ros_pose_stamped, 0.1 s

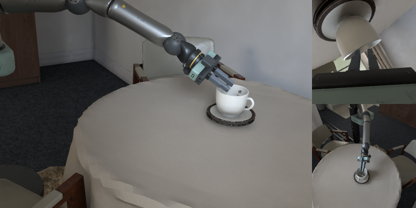R 658 -669 842, 45 -74 -49, 87 25 42, 17. Base. Camera -193 -1518 1295, 51 76 -41, 84 -55 3
pose: {position: {x: 0.6575, y: -0.6694, z: 0.8423}, orientation: {x: 0.596, y: 0.623, z: -0.130, w: 0.489}}
gripper: {position: 0.0169}
base: {forward: 0.0000, left: 0.0000, turn_left: 0.000}

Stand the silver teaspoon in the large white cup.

pose: {position: {x: 0.6465, y: -0.6511, z: 0.8614}, orientation: {x: 0.597, y: 0.623, z: -0.130, w: 0.488}}
base: {forward: -0.0001, left: 0.0000, turn_left: 0.000}
